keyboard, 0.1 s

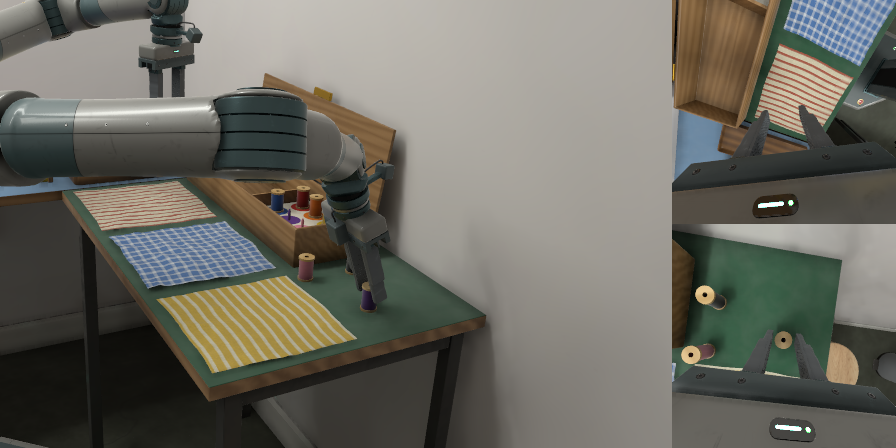R 108 581 1167, 29 94 18, 52 0 -85, 40. L -340 427 1622, 0 100 0, -48 0 -88, 54. Base. Camera 1382, 3 37 93, 100 -8 0

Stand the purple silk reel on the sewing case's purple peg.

R> x3
